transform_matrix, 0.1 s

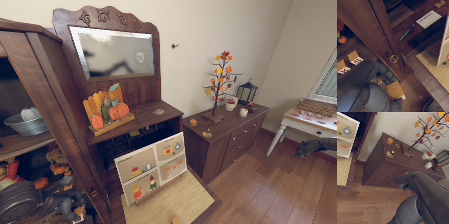R 312 -397 466, 0 0 -100, 99 14 0, 96, tips 15 -12 123, 21 106 124, 4 106 125, -13 107 122, -28 104 102. L 277 377 189, -18 -40 -90, -84 -41 35, 30, tips 15 -25 124, 23 -70 125, 6 -70 125, -10 -42 56, -22 -42 51. Base. Camera 83 6 747, 89 6 -45, 7 -100 0
right matrix: -0.136 0.991 0.000 0.312 0.991 0.136 0.003 -0.397 0.003 0.000 -1.000 0.466; gripper: 0.096; thumb: 0.015 -0.012 0.123; index: 0.021 0.106 0.124; middle: 0.004 0.106 0.125; ring: -0.013 0.107 0.122; little: -0.028 0.104 0.102
left matrix: 0.513 -0.839 -0.182 0.277 -0.819 -0.414 -0.398 0.377 0.259 0.354 -0.899 0.189; gripper: 0.030; thumb: 0.015 -0.025 0.124; index: 0.023 -0.070 0.125; middle: 0.006 -0.070 0.125; ring: -0.010 -0.042 0.056; little: -0.022 -0.042 0.051
base: 0.000 0.000 0.000

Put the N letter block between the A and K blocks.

left matrix: 0.534 -0.834 -0.136 0.276 -0.801 -0.449 -0.396 0.435 0.269 0.320 -0.908 0.195; gripper: 0.015; thumb: 0.016 -0.037 0.121; index: 0.023 -0.064 0.124; middle: 0.006 -0.063 0.123; ring: -0.010 -0.041 0.057; little: -0.021 -0.041 0.051
